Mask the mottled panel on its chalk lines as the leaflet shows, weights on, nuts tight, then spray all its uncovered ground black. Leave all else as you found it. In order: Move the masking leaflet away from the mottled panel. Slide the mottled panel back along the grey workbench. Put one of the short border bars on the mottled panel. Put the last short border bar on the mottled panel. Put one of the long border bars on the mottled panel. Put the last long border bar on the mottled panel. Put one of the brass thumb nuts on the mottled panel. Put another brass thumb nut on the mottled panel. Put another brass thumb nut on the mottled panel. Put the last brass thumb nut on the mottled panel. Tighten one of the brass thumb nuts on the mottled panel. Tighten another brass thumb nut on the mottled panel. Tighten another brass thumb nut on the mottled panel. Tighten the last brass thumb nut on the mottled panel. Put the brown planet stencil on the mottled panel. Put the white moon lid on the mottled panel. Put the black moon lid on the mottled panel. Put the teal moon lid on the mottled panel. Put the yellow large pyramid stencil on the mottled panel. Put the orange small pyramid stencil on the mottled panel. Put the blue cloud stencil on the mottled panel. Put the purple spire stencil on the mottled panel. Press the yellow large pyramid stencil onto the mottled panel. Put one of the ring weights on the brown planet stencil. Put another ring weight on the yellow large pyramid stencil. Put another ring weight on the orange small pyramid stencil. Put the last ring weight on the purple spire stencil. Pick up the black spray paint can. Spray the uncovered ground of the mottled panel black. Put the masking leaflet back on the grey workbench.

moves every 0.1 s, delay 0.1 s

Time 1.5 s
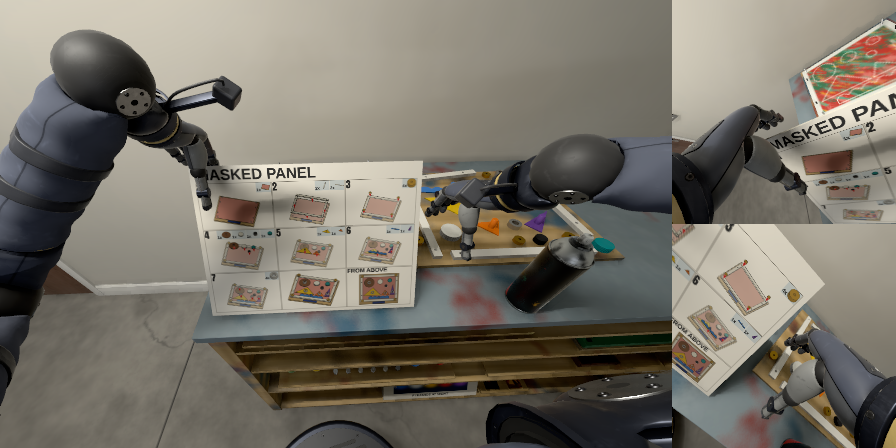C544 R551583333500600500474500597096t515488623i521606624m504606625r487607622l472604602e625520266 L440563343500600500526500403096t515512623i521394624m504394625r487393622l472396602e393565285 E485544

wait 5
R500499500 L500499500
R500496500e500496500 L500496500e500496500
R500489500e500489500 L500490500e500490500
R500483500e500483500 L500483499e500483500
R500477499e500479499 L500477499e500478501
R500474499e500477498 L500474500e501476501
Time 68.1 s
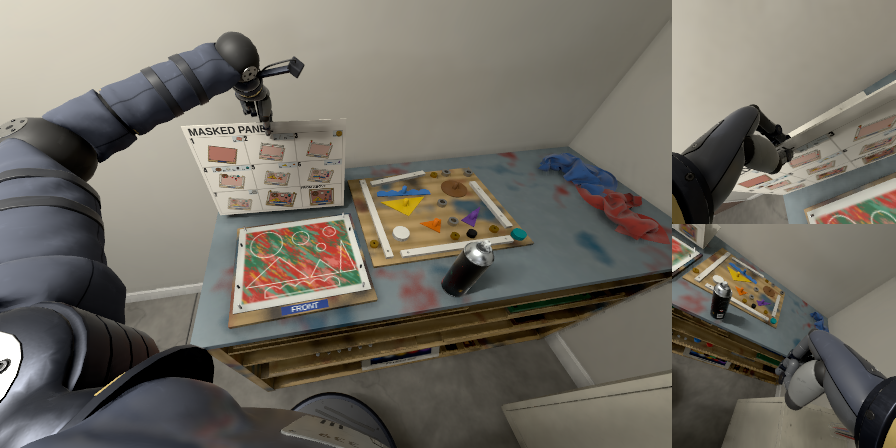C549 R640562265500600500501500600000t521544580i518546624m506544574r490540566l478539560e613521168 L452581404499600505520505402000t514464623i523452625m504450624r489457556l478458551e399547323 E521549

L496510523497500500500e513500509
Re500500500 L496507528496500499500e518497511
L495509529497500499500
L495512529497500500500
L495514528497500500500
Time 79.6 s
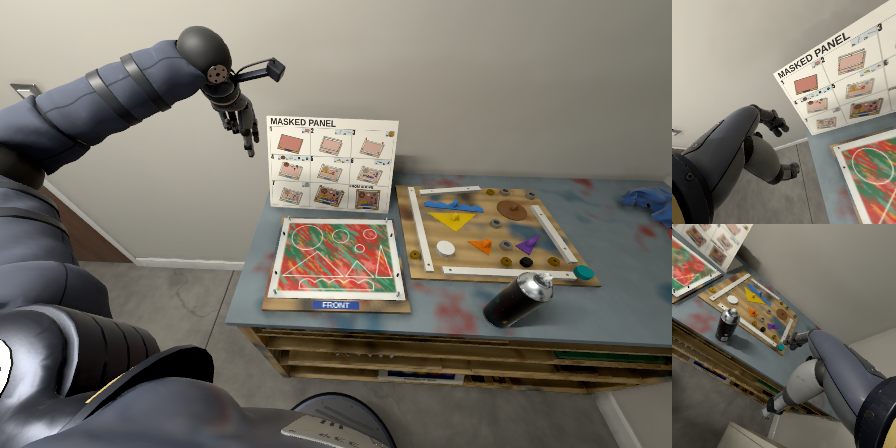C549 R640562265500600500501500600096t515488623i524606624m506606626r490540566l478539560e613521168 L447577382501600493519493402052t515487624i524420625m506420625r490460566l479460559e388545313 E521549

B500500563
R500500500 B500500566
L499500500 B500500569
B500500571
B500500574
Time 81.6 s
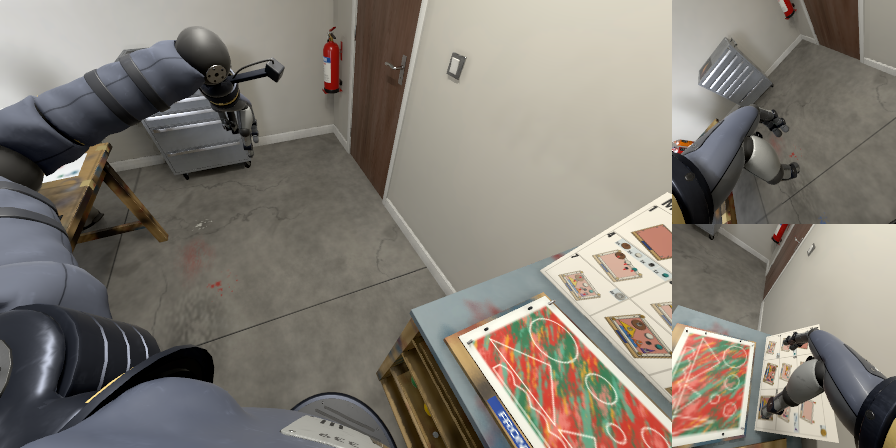C549 R639562266500600500501500600096t515488623i524606624m506606626r490540566l478539560e613521168 L446577381501600493519493402052t515487624i524420625m506420625r490460566l479460559e387545312 E521549

B500500576
B500500573
B500500570
B500500567
B500500564
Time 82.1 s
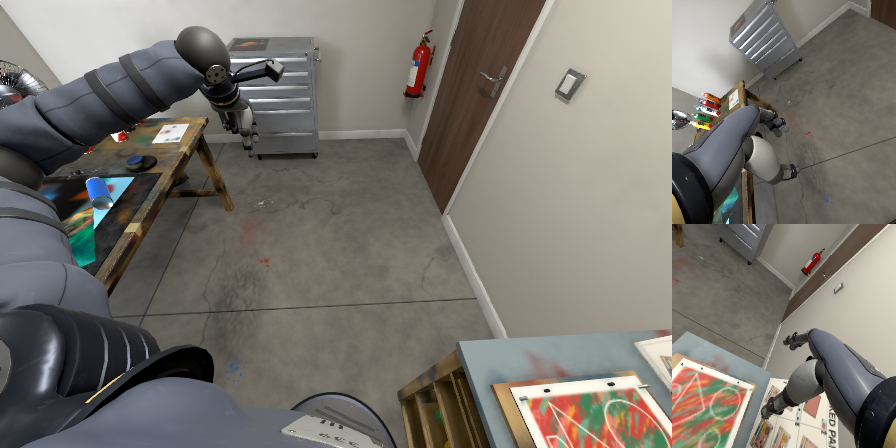C549 R639562266500600500501500600096t515488623i524606624m506606626r490540566l478539560e613521168 L446577381501600493519493402052t515487624i524420625m506420625r490460566l479460559e388545312 E521549

R501500499 B500500560
B500500556
B500500551
L501500500 B500500547
B500500542
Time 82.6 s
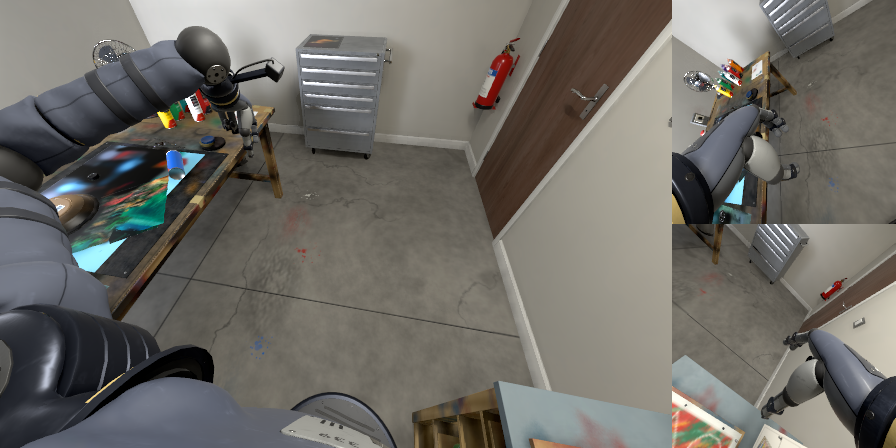C549 R640562265500600500501500600096t515488623i524606624m506606626r490540566l478539560e613521168 L446577381501600493519493402052t515487624i524420625m506420625r490460566l479460559e388545312 E521549

R500500499 L501500500499500500500 B500500538
B500500533
B500500528
B500500523
B500500518
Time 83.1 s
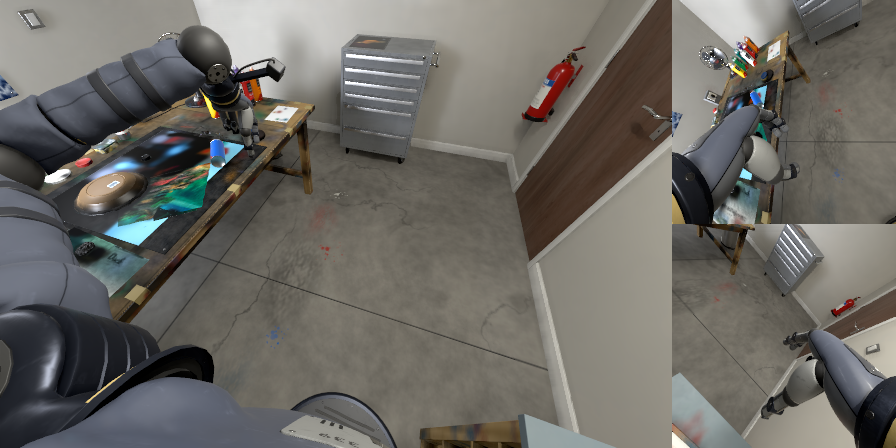C549 R640562265500600500501500600096t515488623i524606624m506606626r490540566l478539560e613521168 L447577382501600492519492402052t515487624i524420625m506420625r490460566l479460559e388545313 E521549

R501500499 L501499500 B500500513
B500500508
B498500503
R500500499 B490500500
B477500499
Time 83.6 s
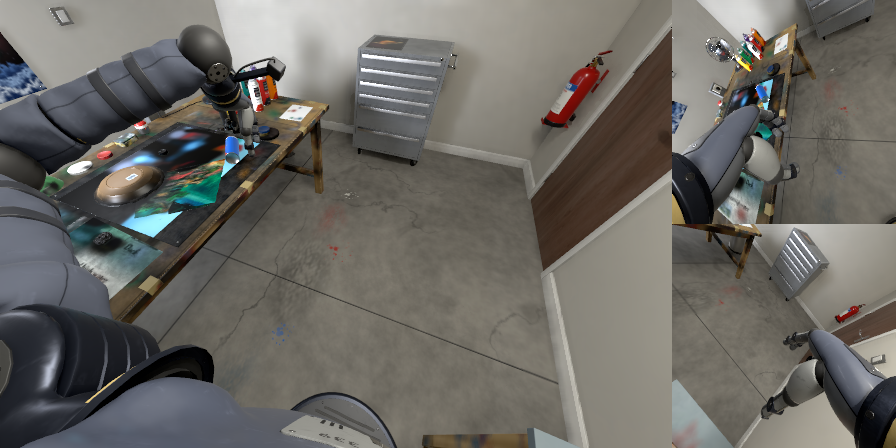C549 R640562265500600500501500600096t515488623i524606624m506606626r490540566l478539560e613521167 L447577382501600492519492402052t515487624i524420625m506420625r490460566l479460559e388545313 E521549

B463500499
B452500499
B444500499
B441500499
B442500500
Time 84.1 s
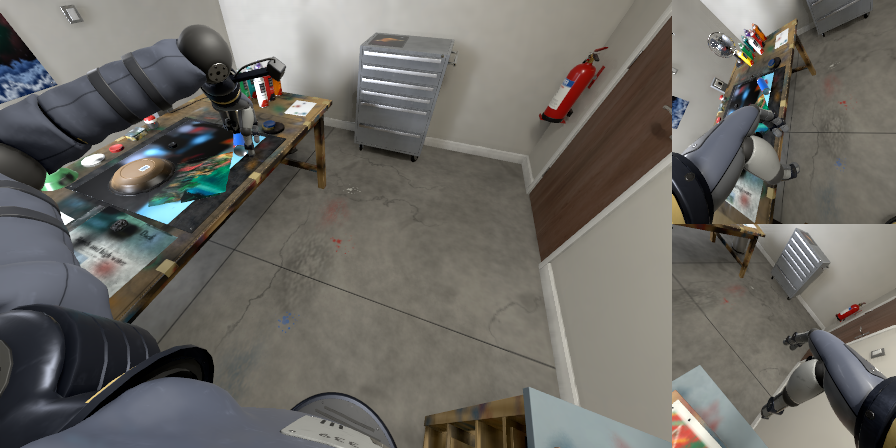C549 R640562265500600500501500600096t515488623i524606624m506606626r490540566l478539560e613521168 L447577382501600492519492402052t515487624i524420625m506420625r490460566l479460559e388545313 E521549

B447500500
B455500500
B466500499
B480500500
B493500498
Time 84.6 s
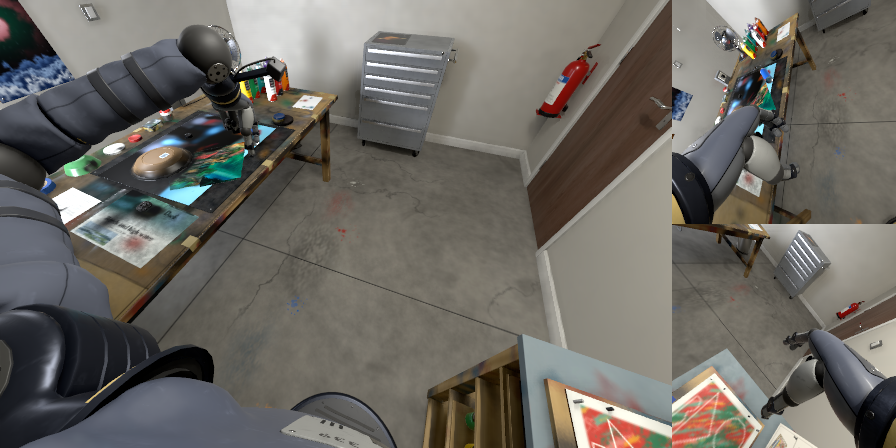C549 R640562265500600501501499600096t515488623i524606624m506606626r490540566l478539560e613522169 L447577382501600493519493402052t515487624i524420625m506420625r490460566l479460559e389545314 E521549

B500500492
B501500481
B500500469
R500499495 L501498497 B500500459
B500500450
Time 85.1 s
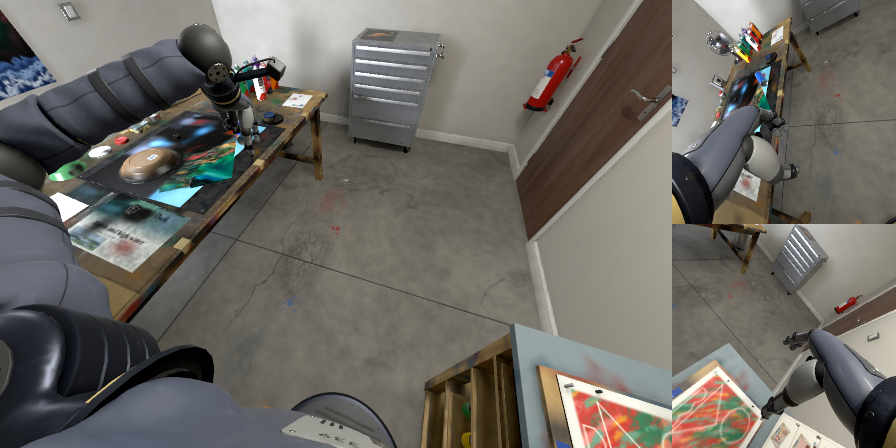C549 R640562265500600500501500600096t515488623i524606624m506606626r490540566l478539560e613521166 L447578381501600492519492402052t515487624i524420625m506420625r490460566l479460559e388545312 E521549

L502499499 B500500441
R501500501 L502501502500501500500 B500500434
B500500429
B500500425
B500500423
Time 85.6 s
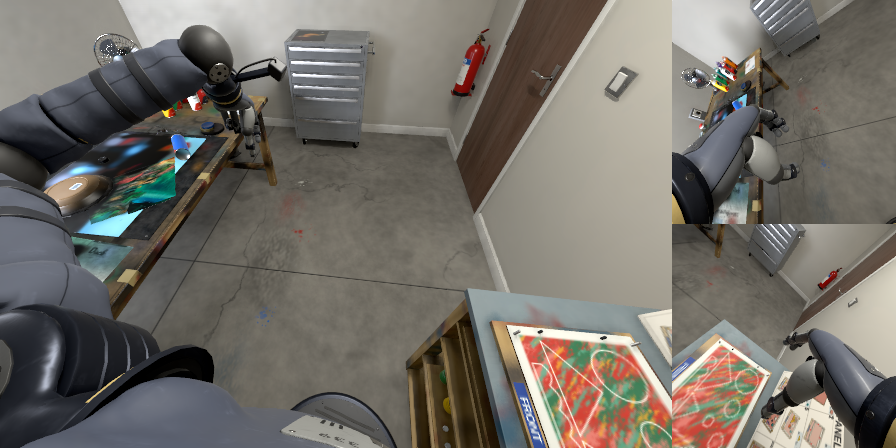C549 R640562264500600500501500600096t515488623i524606624m506606626r490540566l478539560e612521167 L448577382501600492518492402052t515487624i524420625m506420625r490460566l479460559e388545313 E521549

B500500422
B500500423
B500500425
B500500430
B500500436
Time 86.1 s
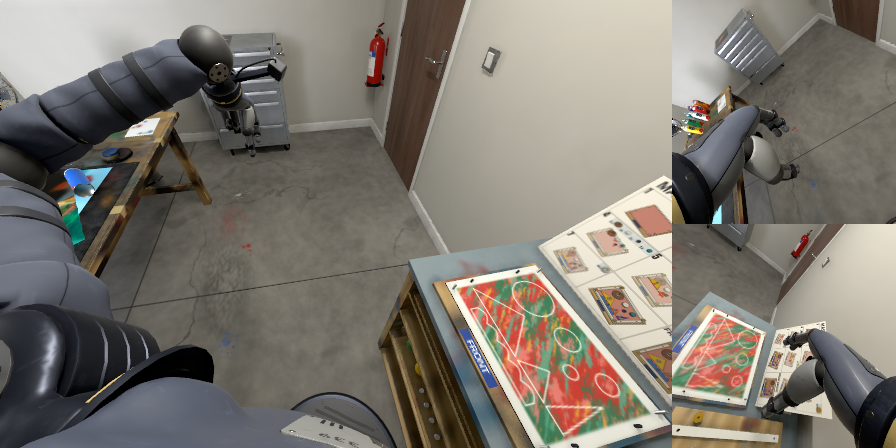C549 R640562264500600500501500600096t515488623i524606624m506606626r490540566l478539560e612521167 L448577382501600492518492402052t515487624i524420625m506420625r490460566l479460559e388545313 E521549

B500500443
B500500451
R499500501 L499500500 B500500460
B500500471
L498500500 B500500482
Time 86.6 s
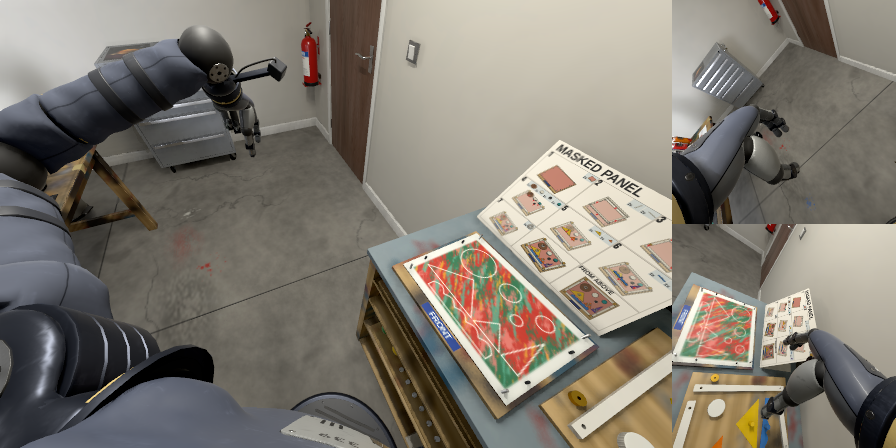C549 R640562265500600500501500600096t515488623i524606624m506606626r490540566l478539560e612521167 L448577382501600493518493402052t515487624i524420625m506420625r490460566l479460559e388545314 E521549

R499500501
R499500502 L498500500500499500500
hold
hold
hold
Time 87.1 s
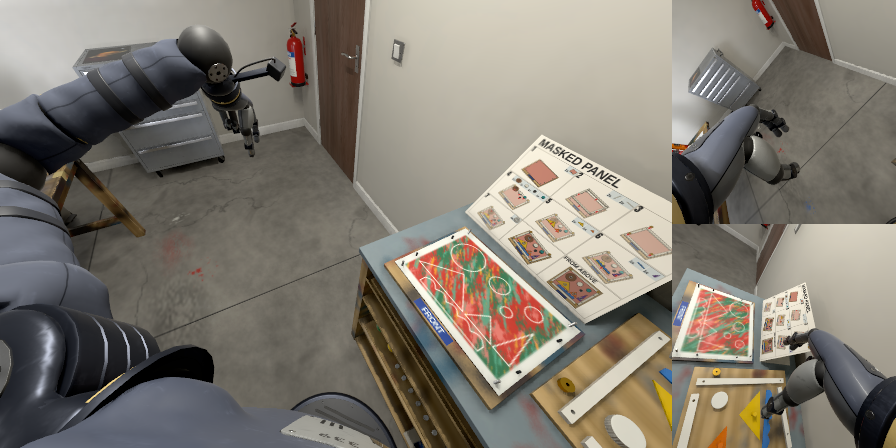C549 R640562265500600500501500600096t515488623i524606624m506606626r490540566l478539560e613521168 L447577382501600493519493402052t515487624i524420625m506420625r490460566l479460559e388545313 E521549

R500500499
hold
hold
hold
hold
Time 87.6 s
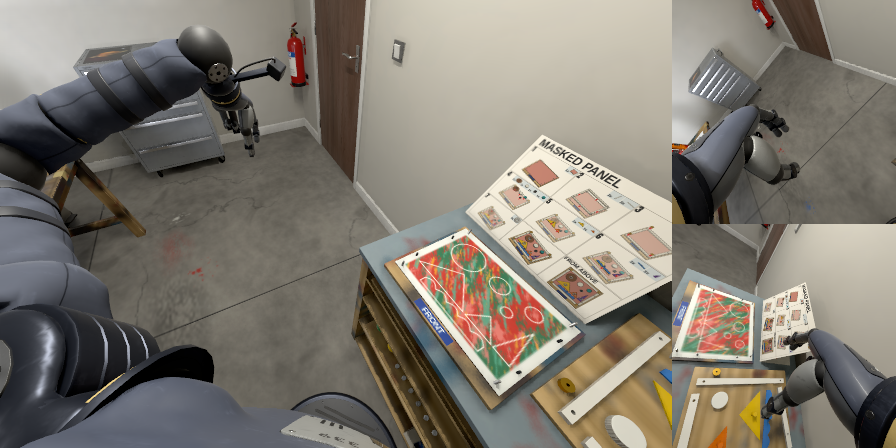C549 R640562265500600500501500600096t515488623i524606624m506606626r490540566l478539560e613521168 L447577382501600493519493402052t515487624i524420625m506420625r490460566l479460559e388545313 E521549

E496500
E480500
E452500
E419500
E388500
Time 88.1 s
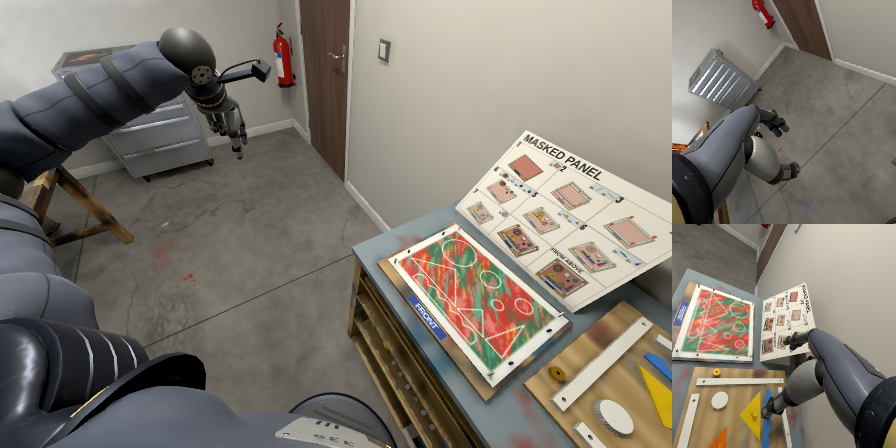C549 R637562276500600500494500600096t515488623i524606624m506606626r490540566l478539560e617521177 L436577377501600493527493404052t515487624i524420625m506420625r490460566l479460559e382545305 E517549

E366500
E355500
E357500
E370500
E394500
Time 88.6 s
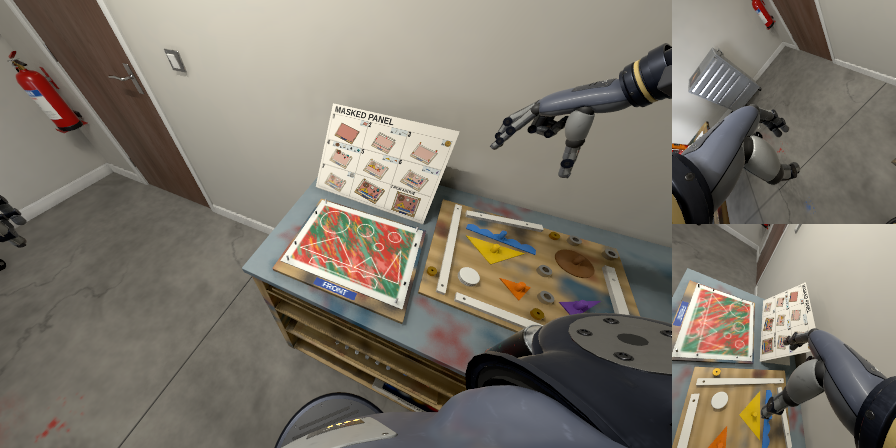C549 R576562354500600500431500573096t515488623i524606624m506606626r490540566l478539560e625521265 L357577304506600495582493443052t515487624i524420625m506420625r490460566l479460559e362545213 E477549

E427500
hold
hold
hold
hold
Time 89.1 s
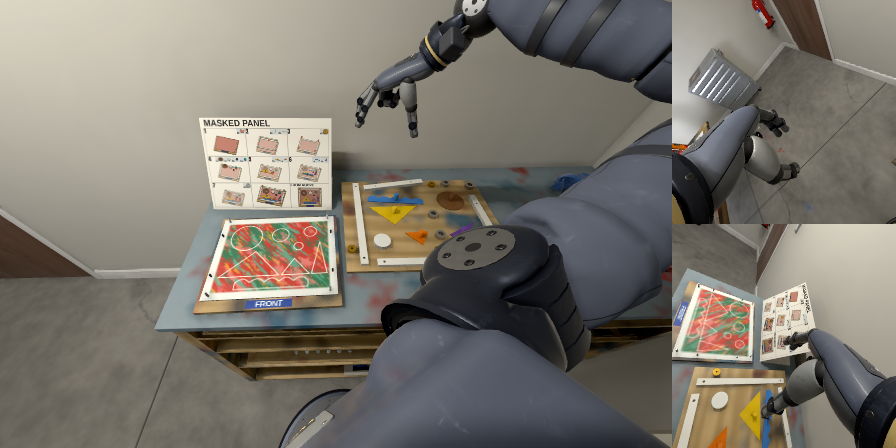C549 R523562374500600500409500541096t515488623i524606624m506606626r490540566l478539560e602521311 L340577244507600498597493479052t515487624i524420625m506420625r490460566l479460559e379545163 E454549

hold
hold
hold
hold
hold
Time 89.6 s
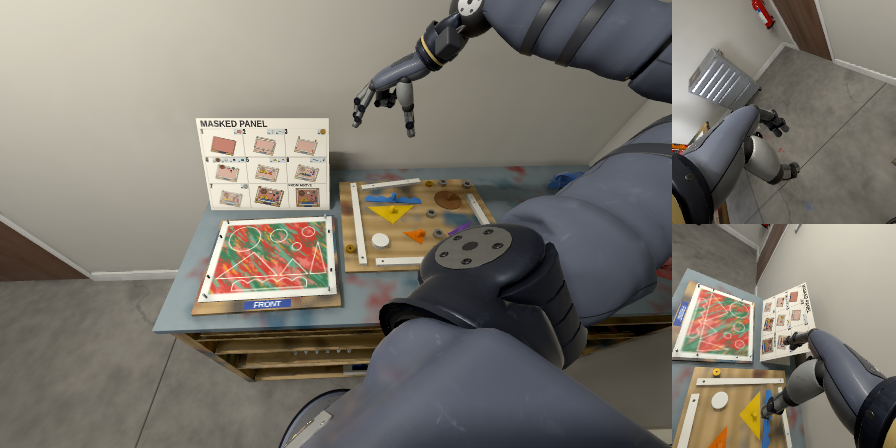C549 R522562375500600500408500540096t515488623i524606624m506606626r490540566l478539560e601521312 L340577243507600498598493479052t515487624i524420625m506420625r490460566l479460559e380545162 E454549

hold
hold
hold
hold
hold
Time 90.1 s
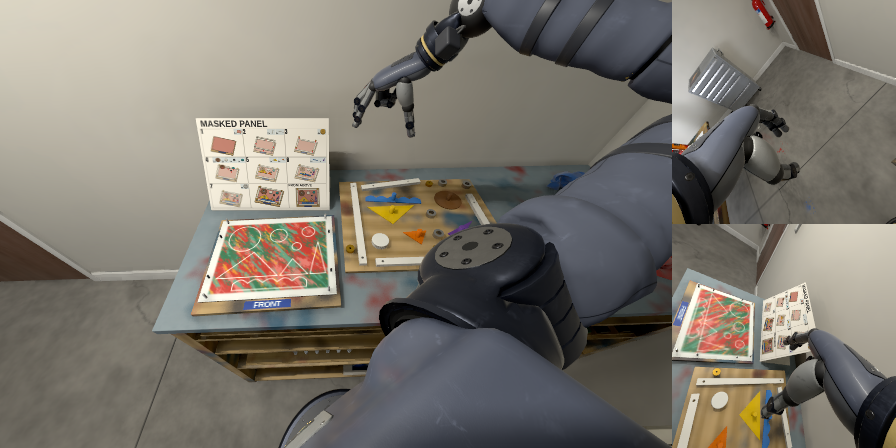C549 R522562375500600500408500540096t515488623i524606624m506606626r490540566l478539560e601521312 L340577243507600498598493479052t515487624i524420625m506420625r490460566l479460559e380545162 E454549

hold
hold
hold
hold
hold
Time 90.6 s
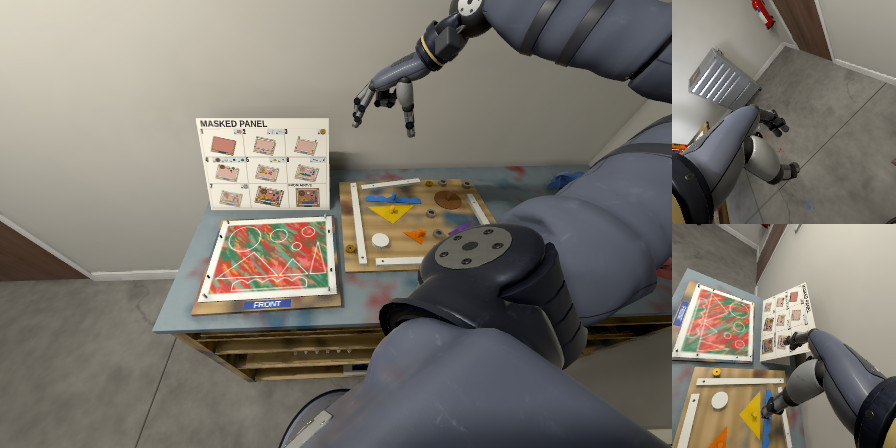C549 R522562375500600500408500540096t515488623i524606624m506606626r490540566l478539560e601521312 L340577243507600498598493479052t515487624i524420625m506420625r490460566l479460559e380545162 E454549

hold
hold
hold
hold
hold
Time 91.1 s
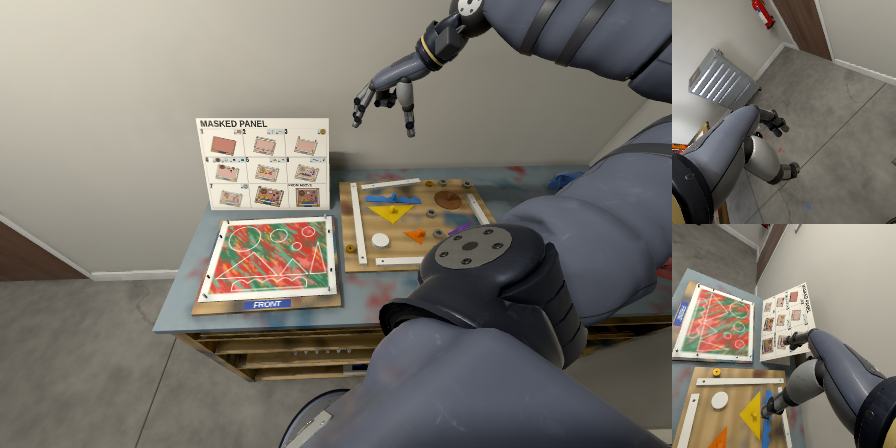C549 R522562375500600500408500540096t515488623i524606624m506606626r490540566l478539560e601521312 L340577243507600498598493479052t515487624i524420625m506420625r490460566l479460559e380545162 E454549

hold
hold
hold
hold
hold
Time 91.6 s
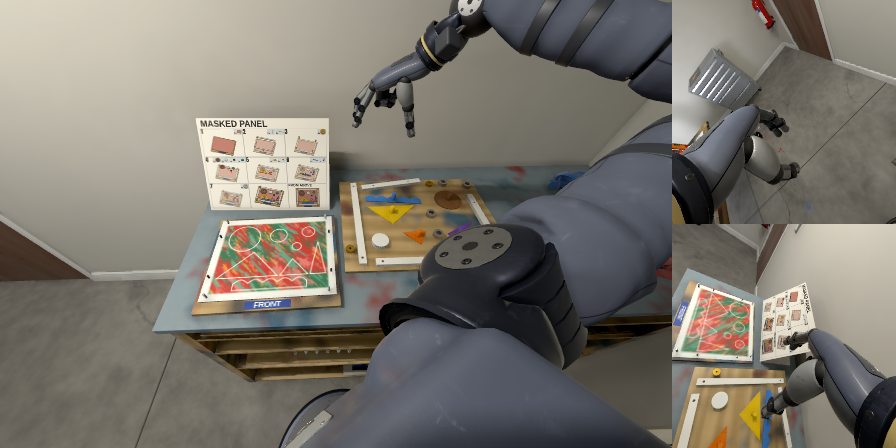C549 R522562375500600500408500540096t515488623i524606624m506606626r490540566l478539560e601521312 L340577243507600498598493479052t515487624i524420625m506420625r490460566l479460559e380545162 E454549

hold
hold
hold
hold
hold
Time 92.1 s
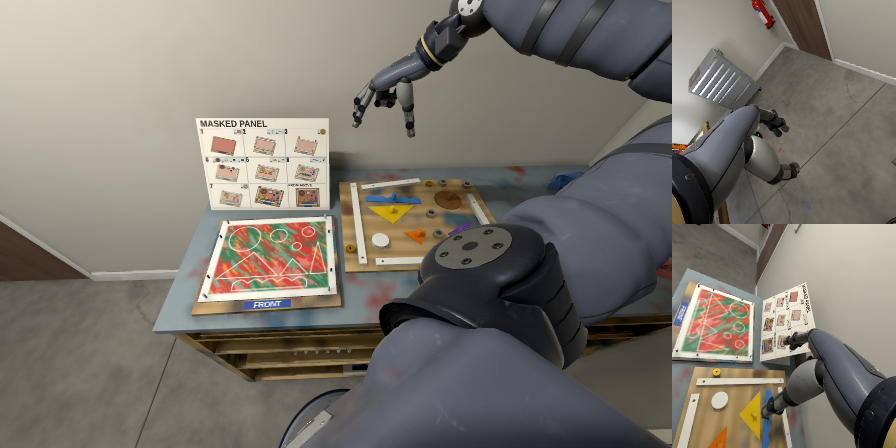C549 R522562375500600500408500540096t515488623i524606624m506606626r490540566l478539560e601521312 L340577243507600498598493479052t515487624i524420625m506420625r490460566l479460559e380545162 E454549

hold
hold
hold
hold
R503508507500503500500
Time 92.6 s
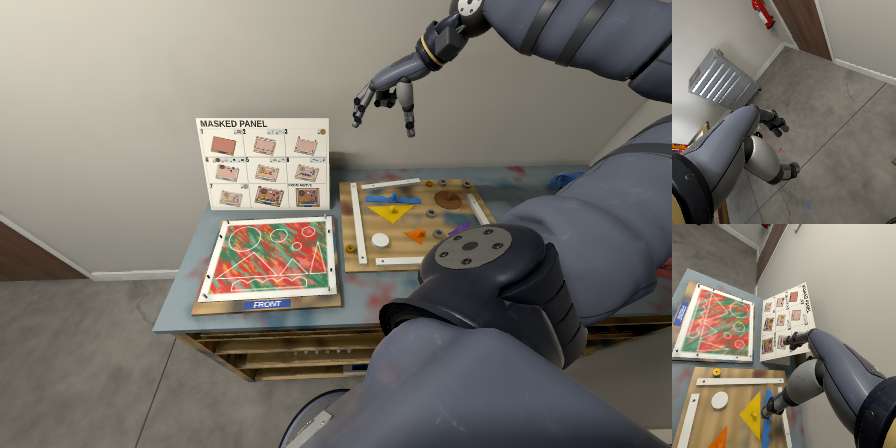C549 R522562375500600500408500540096t515488623i524606624m506606626r490540566l478539560e601521312 L340577243507600498598493479052t515487624i524420625m506420625r490460566l479460559e380545162 E454549

R507517515500507500500t500504501i500493501m500496500
R512527525500512500500t500511501i500484501m500489499
R515535533500515500500t500512501m500489500
R517540536500517500500t500513500i500488500m500488500
R518542538501518500500t500512500i500488500m500488500
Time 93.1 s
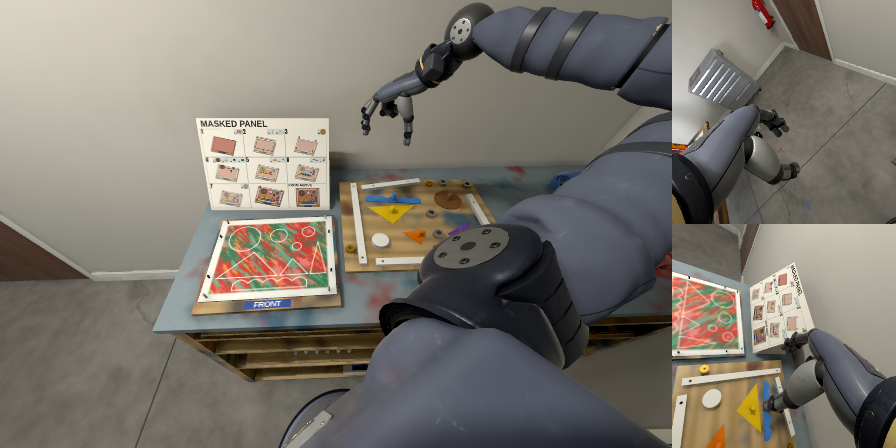C549 R527573385500600500416500555081t515498624i524592625m506596625r490540566l478539560e600522314 L340577243507600498598493479052t515487624i524420625m506420625r490460566l479460559e380545162 E454549

R518543539501518500500t500513500i500487500m500488500
R517543538500518500500t500513500i500488500m500488500e488506521
R518543538501519499500t500511500i500495500m500488500e488510522
R518543539501519499500t500509500i500495500m500493500e488516523
R518542539501518500500t500502500m500495500
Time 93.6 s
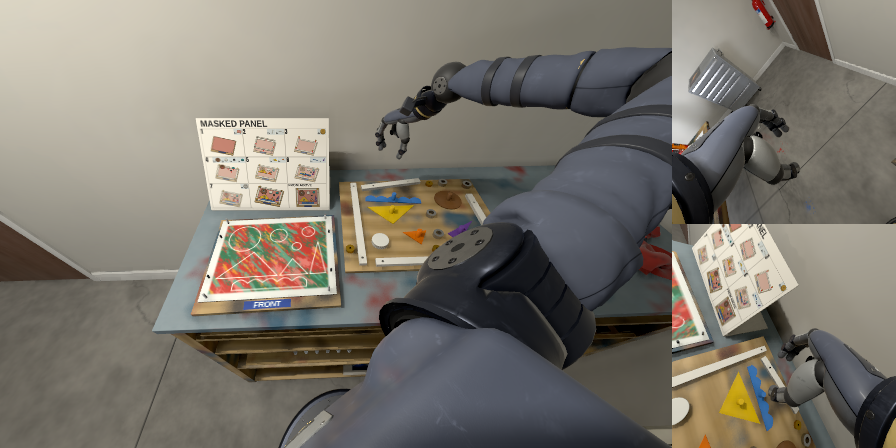C549 R536596406500600499440500580045t515516624i524575625m506578625r490540566l478539560e595526324 L340577243507600498598493479052t515487624i524420625m506420625r490460566l479460559e380545162 E454549

R518543539501518500500t500503500m500497500
R518543538501518500500i499498500
R517543537501518500500t500510498i499495499m500495498r500500498l501501498
R514544531501516499500t500502500i500499500m500498500r499500500l501500500
R511544524501512499500t500499500i500501500m501500500r500500501
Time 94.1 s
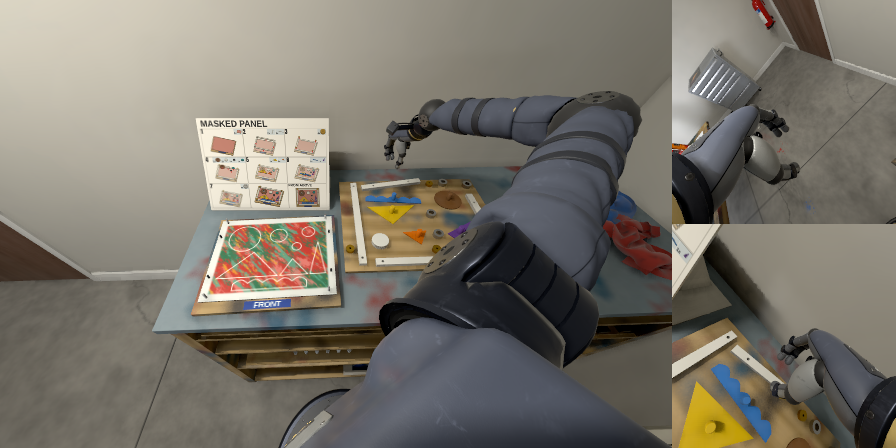C549 R546620426499600499469500595033t515523624i523570625m506571625r490540566l479539559e589546336 L340577243507600498598493479052t515487624i524420625m506420625r490460566l479460559e380545162 E454549

R507536514501507499500r500500501l500500501
R503525506501503500500
R500511502501501500500i500501500
R500503500
hold
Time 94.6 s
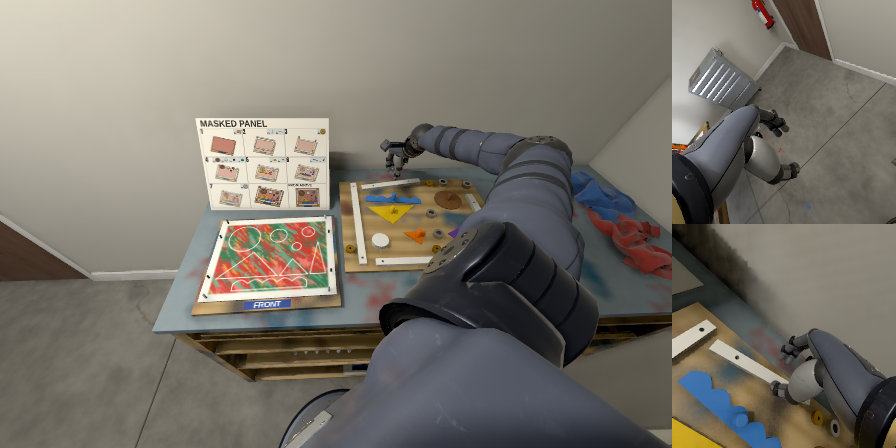C549 R549637433500600500481500598034t515522624i523571625m507571625r490540566l479539559e584562340 L340577243507600498598493479052t515487624i524420625m506420625r490460566l479460559e380545162 E454549

hold
hold
hold
hold
R500509500
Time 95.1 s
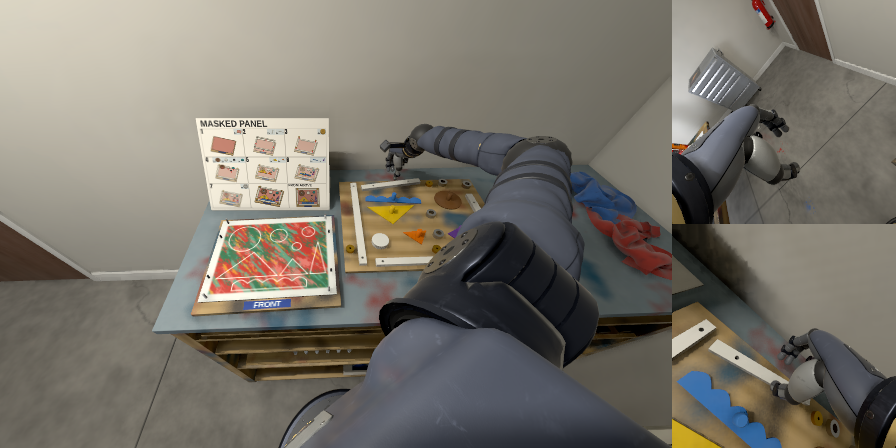C549 R549637433500600500481500598034t515522624i523572625m507571625r490540566l479539559e584562340 L340577243507600498598493479052t515487624i524420625m506420625r490460566l479460559e380545162 E454549

R500518501
R500522501
R500521502t500502500i500497500m500498500
R501518501t500504500i500498500
R500512500t500502500i500498500
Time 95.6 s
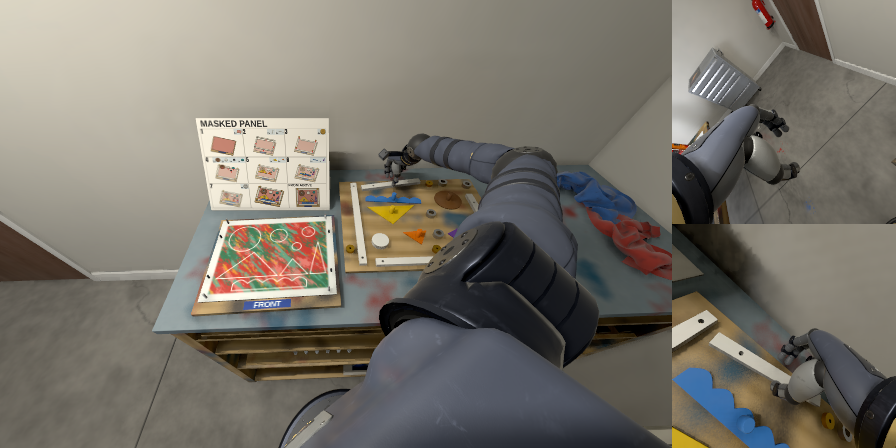C549 R549645434500600500481500598034t515523624i523571625m507571625r490540566l479539559e581568341 L340577243507600498598493479052t515487624i524420625m506420625r490460566l479460559e380545162 E454549

R500506499t500503500i500499500
Rt500499500i500501500m500501500
Ri501500500m499500500
Rt500503500i500496500m500496500
hold
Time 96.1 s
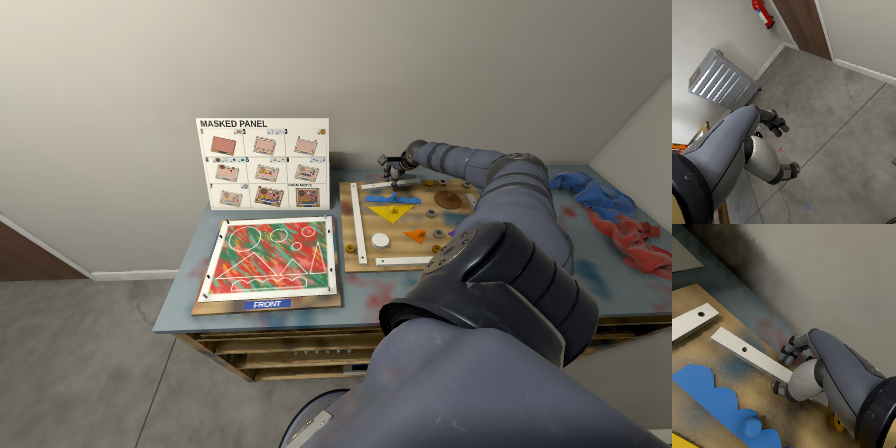C549 R549649434500600500481500598030t515525624i524570625m507570625r490540566l479539559e580570341 L340577243507600498598493479052t515487624i524420625m506420625r490460566l479460559e380545162 E454549

Ri500495500m500496500
Rt500504500i500495500m500496500
Rm500496500
Rt499501500m500496500
Rt500502500i500499500m499500500
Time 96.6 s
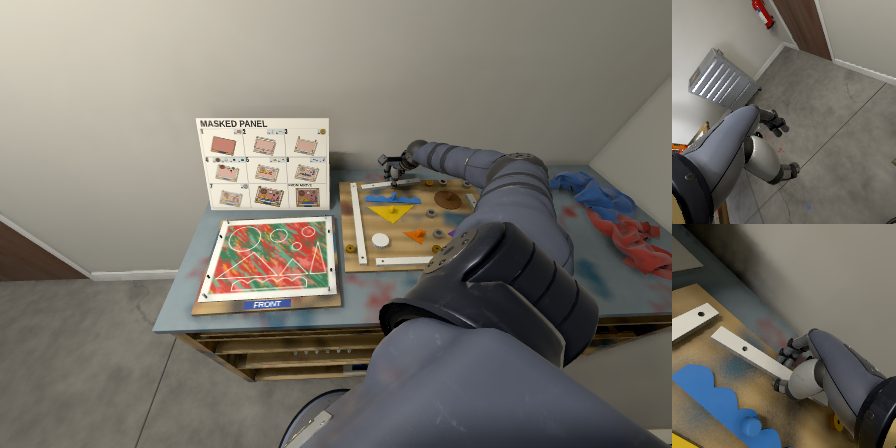C549 R549649434500600500481500598020t515529624i524564626m507564625r490540566l479539559e580570341 L340577243507600498598493479052t515487624i524420625m506420625r490460566l479460559e380545162 E454549

Rt500506498i499497499m500498499r500500499l500500499
Rt501511497i499495498m500497498r500500497l501500497
hold
Ri500495499m500495499r500500497l501501497
Rr500500497l501500497
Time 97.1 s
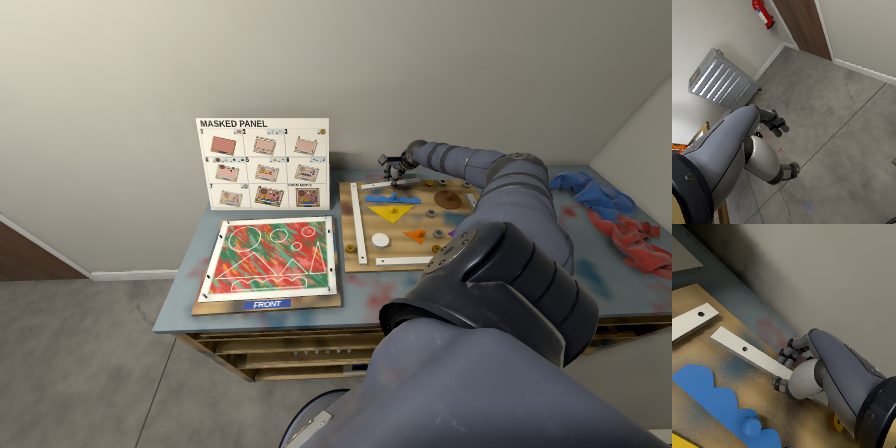C549 R549649434500600500481500598018t515530624i523563625m507563625r490540564l479539557e580570341 L340577243507600498598493479052t515487624i524420625m506420625r490460566l479460559e380545162 E454549

Rr500500497
Rm499496498r500500497l500500498
hold
Rr500501497l500501498
hold
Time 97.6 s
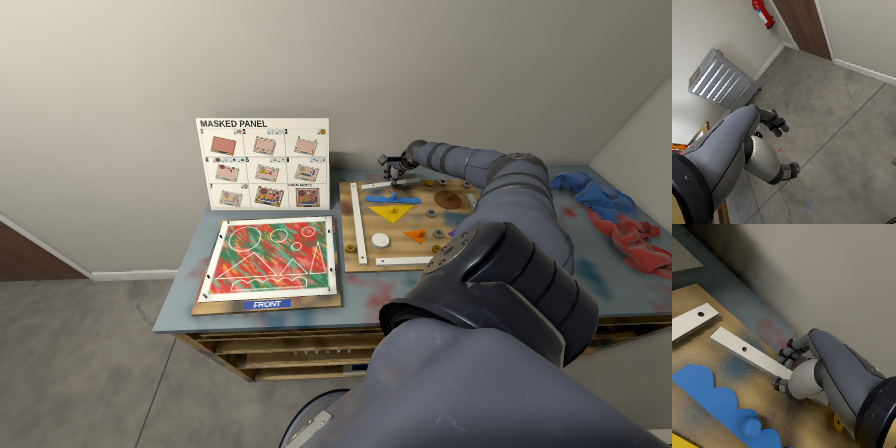C549 R549649434500600500481500598018t515530624i524563626m506563625r490540559l479540554e580570341 L340577243507600498598493479052t515487624i524420625m506420625r490460566l479460559e380545162 E454549

hold
Rr499501499l500501499
hold
hold
R500491500r500501499l500501499
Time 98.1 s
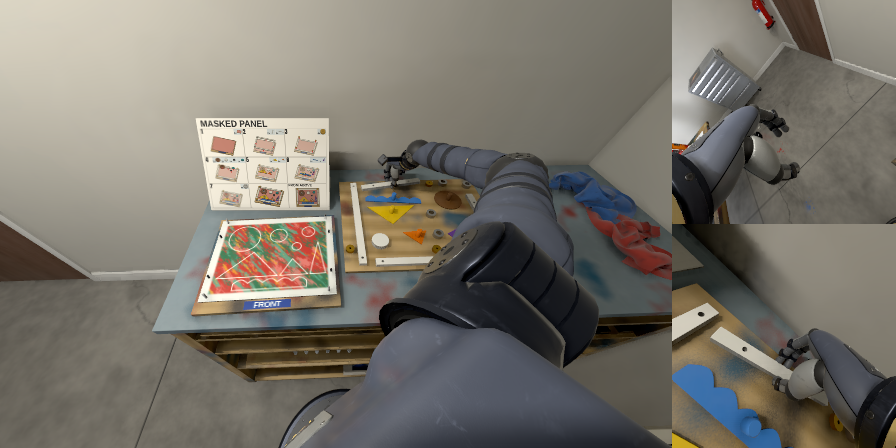C549 R549649434500600500481500598018t515530624i524563626m506563625r490541557l479541552e580570341 L340577243507600498598493479052t515487624i524420625m506420625r490460566l479460559e380545162 E454549

R500478500
R496462497500499500500
R489449493500497500500
R476449486500493500500
R462457477500488500500
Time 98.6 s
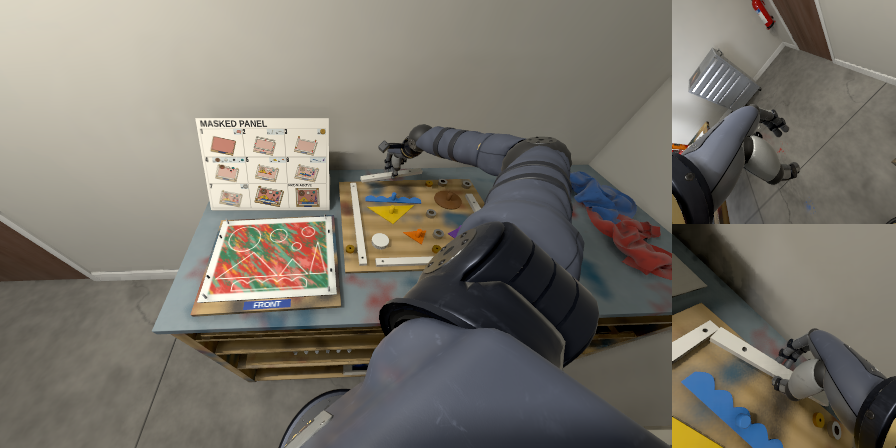C549 R547634433500600500479500598018t515530624i524563626m506563625r490542556l478542551e584560340 L340577243507600498598493479052t515487624i524420625m506420625r490460566l479460559e379545162 E454549

R452465472499486500500
R448470471499485500500
R447476470499484501500
R446480469499484501500
R445483468500484500500
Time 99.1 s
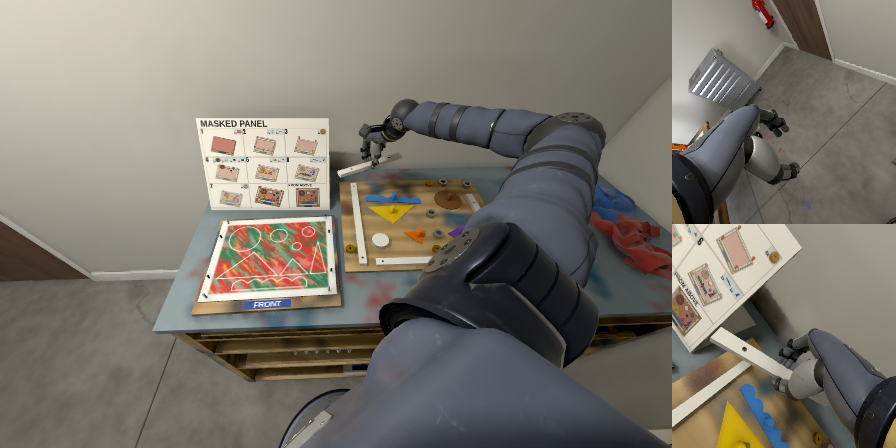C549 R522615418500600500455500589018t515530624i524563626m506563625r490542556l478542551e587551338 L340577243507600498598493479052t515487624i524420625m506420625r490460566l479460559e380545162 E454549

R444486467500484500500
R444490467499483501500i499494498r500501499
R444493468499483501500
R443495468500483500500e471530513
R443497467500483500500e465527514
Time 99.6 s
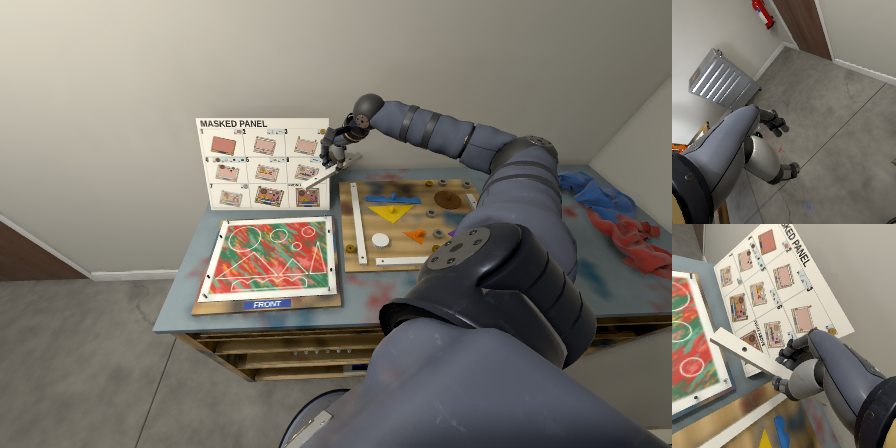C549 R492608400500600500430500571018t515530624i524562625m506563625r490543556l478542551e579565343 L340577243507600498598493479052t515487624i524420625m506420625r490460566l479460559e380545162 E454549

R443500467500484500500e463526512
R444503466500484500500
R444505467500483501500
R444507467500483501500
R445510468500484500500
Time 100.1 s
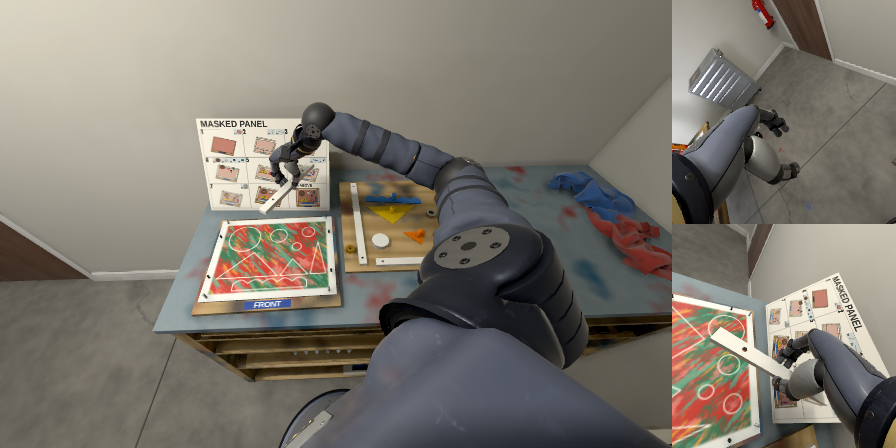C549 R461609382500600500411500545018t515530624i524562625m506563625r490543555l478542551e557579349 L340577243507600498598493479052t515487624i524420625m506420625r490460566l479460559e380545162 E454549

R445513468500484500500
R446517468500484501500
R447520468500484501500
R448524469500485500500
R449528470500486500500
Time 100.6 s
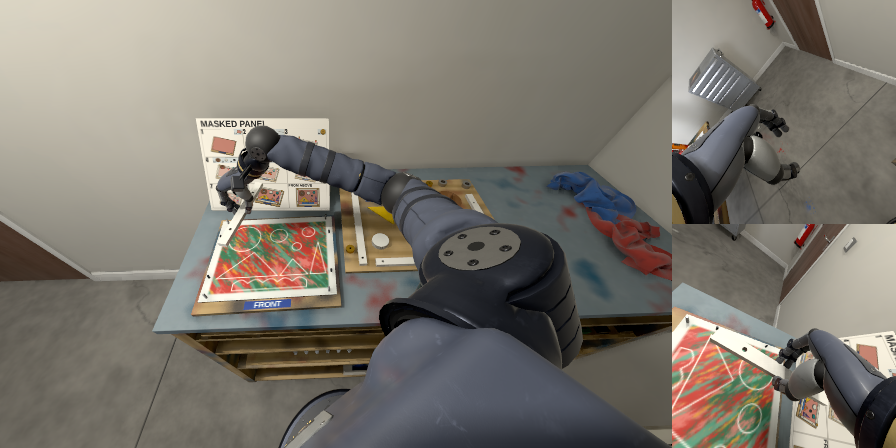C549 R431617364500600500401500516018t515530624i524562625m506563625r490543555l478542551e531588349 L340577243507600498598493479052t515487624i524420625m506420625r490460566l479460559e380545162 E454549

R455534474500487501500
R463539478500489501500
R476537486500493501500
R490530494501497501500
R499519499
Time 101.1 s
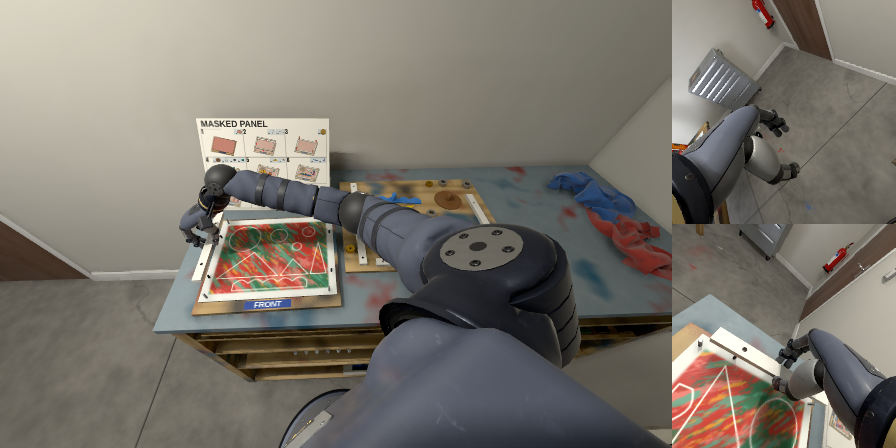C549 R409635351501600499400501493018t515530624i524562625m506563625r490543555l478542551e510595341 L340577243507600498598493479052t515487624i524420625m506420625r490460566l479460559e380545162 E454549

hold
hold
hold
hold
hold
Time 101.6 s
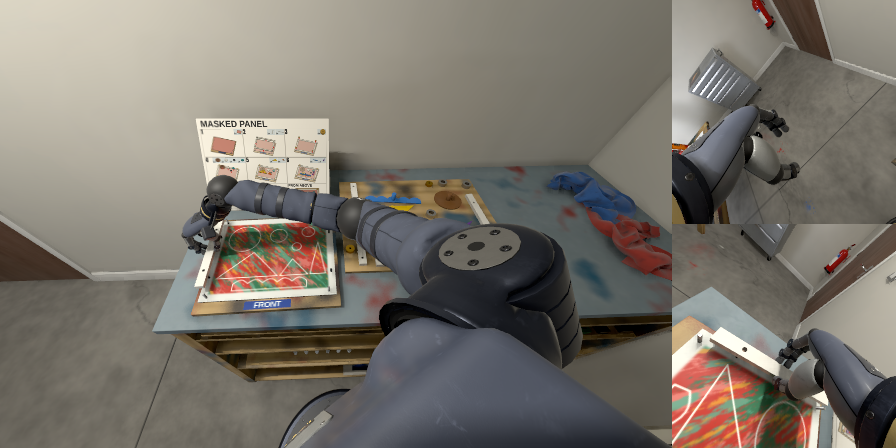C549 R408640350500600500400500493018t515530624i524562625m506563625r490543555l478542551e510597340 L340577243507600498598493479052t515487624i524420625m506420625r490460566l479460559e380545162 E454549

hold
hold
hold
R500500500
hold
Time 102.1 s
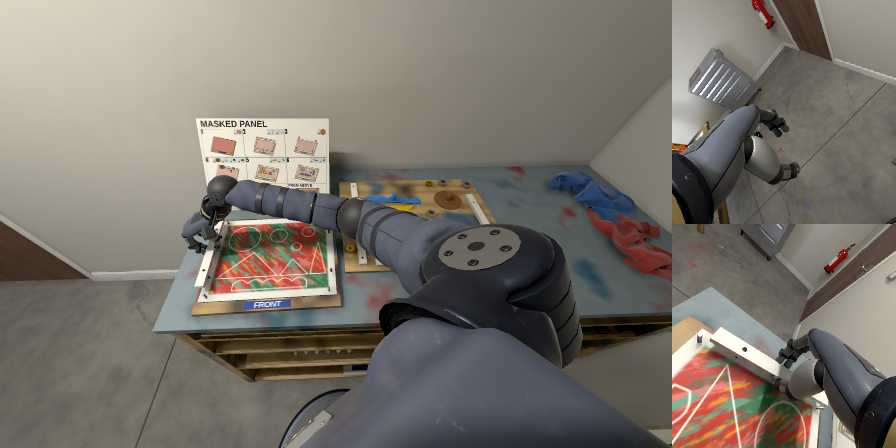C549 R408640350500600500400500493018t515530624i524562625m506563625r490543555l478542551e510597340 L340577243507600498598493479052t515487624i524420625m506420625r490460566l479460559e380545162 E454549

hold
R500501500
R501504499499500500500
R502508498
R501508499499501500500
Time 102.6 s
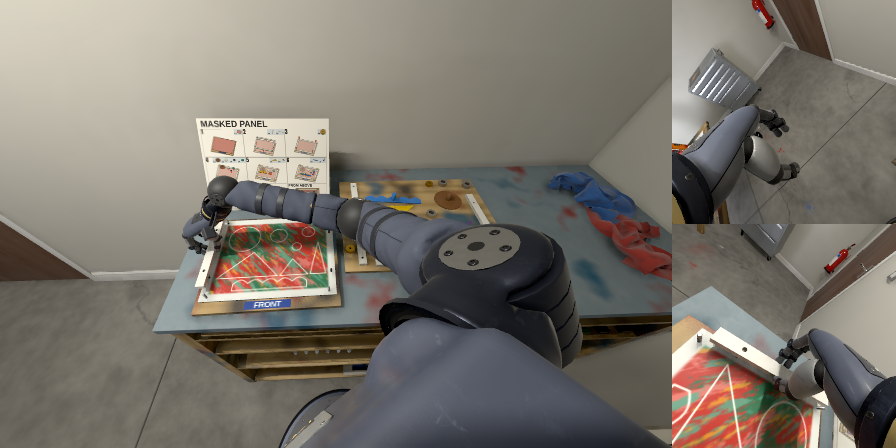C549 R408641350500600500400500493018t515530624i524562625m506563625r490543555l478542551e510597340 L340577243507600498598493479052t515487624i524420625m506420625r490460566l479460559e380545162 E454549

R500507500
R500506500
R500506500
hold
hold
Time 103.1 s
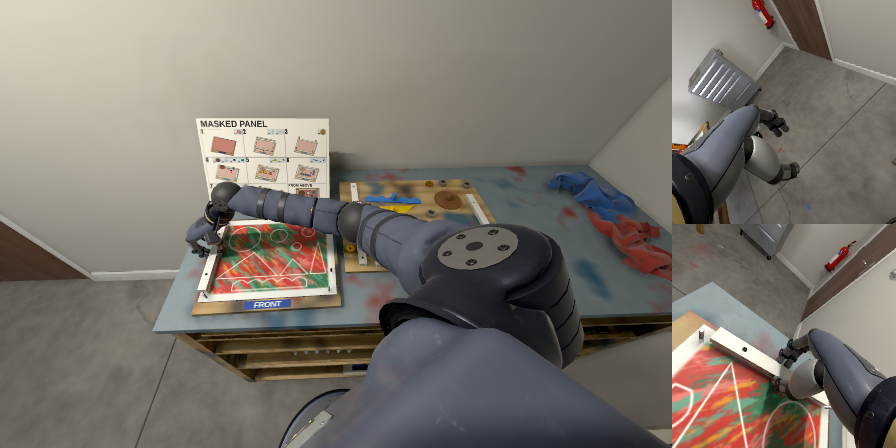C549 R408645350500600499400500494018t515530624i524562625m506563625r490543555l478542551e510599339 L340577243507600498598493479052t515487624i524420625m506420625r490460566l479460559e380545162 E454549

hold
hold
hold
hold
hold
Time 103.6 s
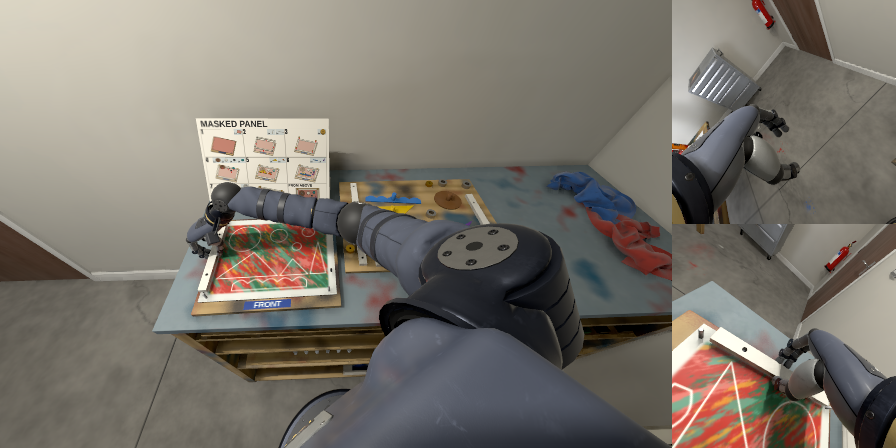C549 R408645350500600499400500494018t515530624i524562625m506563625r490543555l478542551e510599338 L340577243507600498598493479052t515487624i524420625m506420625r490460566l479460559e380545162 E454549

hold
hold
hold
hold
hold
